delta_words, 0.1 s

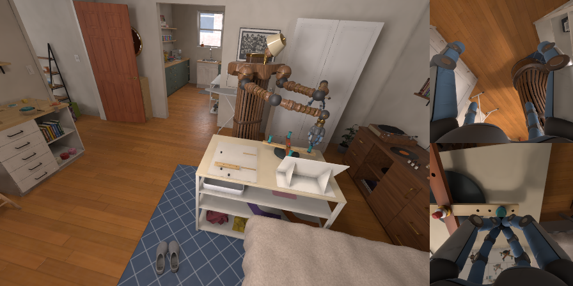R 941 820 1389, 0 100 0, 46 0 -89, 11, tips 0 -15 178, 15 0 178, 0 16 179, -16 0 178. L 1245 711 2050, 0 100 0, 6 0 -100, 195, tips 0 110 179, 110 0 179, 0 -110 179, -110 0 179. Base. Camera 1790, 3 53 85, 100 -6 0

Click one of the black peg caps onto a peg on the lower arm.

R left 1 down 2 tipaway 0 close 11t500519488i475500483m499471480r528502481 L down 1 B500500500
